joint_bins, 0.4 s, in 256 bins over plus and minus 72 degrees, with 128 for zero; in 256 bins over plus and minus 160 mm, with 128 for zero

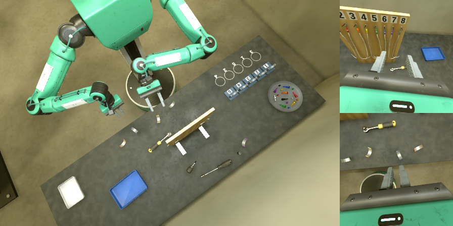R joints 42 65 -44 138 59 -98 -125, 454 -305 295, 34 -5 -94, 8 -99 9, 16. L joints 71 6 -76 113 17 -100 -104, 574 -111 402, 83 -17 -53, -19 -98 1, 50. Torso joints 790. Base. Camera 818 -134 1183, -22 7 -97, 57 82 -8

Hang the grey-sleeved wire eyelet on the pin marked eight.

done
